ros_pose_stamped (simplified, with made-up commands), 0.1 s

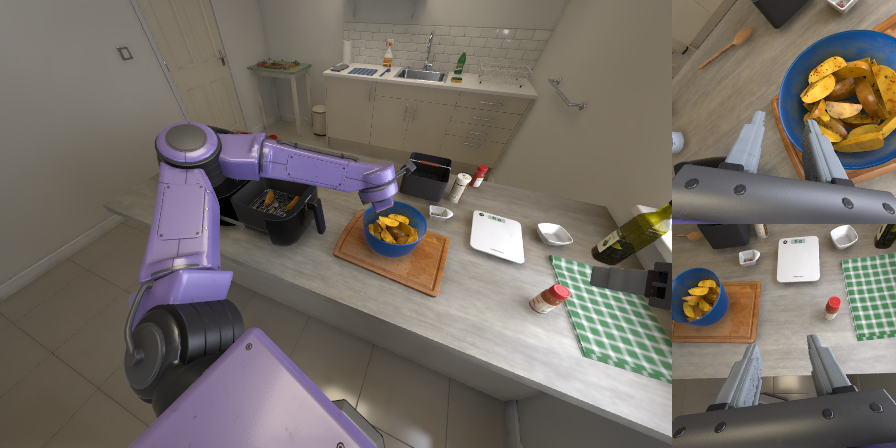R 481 -167 370, 60 24 -76, 37 -93 0, 50. L 596 274 219, 63 24 -74, -36 -75 -55, 42. Base. Head 38 46. Camera 113 50 645, 54 43 -72, 62 -78 0
right_pose: {position: {x: 0.4809, y: -0.1674, z: 0.3704}, orientation: {x: -0.922, y: -0.177, z: -0.337, w: 0.066}}
right_gripper: {position: 0.0499}
left_pose: {position: {x: 0.5964, y: 0.2736, z: 0.2194}, orientation: {x: -0.892, y: 0.271, z: -0.283, w: 0.223}}
left_gripper: {position: 0.0416}
base: {forward: 0.0000, left: 0.0000, turn_left: 0.000}
head: {pan: 0.669, tilt: 0.803}

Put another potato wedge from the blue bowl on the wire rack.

right_pose: {position: {x: 0.4808, y: -0.1671, z: 0.3705}, orientation: {x: -0.922, y: -0.178, z: -0.337, w: 0.066}}
left_pose: {position: {x: 0.6089, y: 0.2670, z: 0.2083}, orientation: {x: -0.862, y: 0.362, z: -0.290, w: 0.204}}
head: {pan: 0.668, tilt: 0.803}
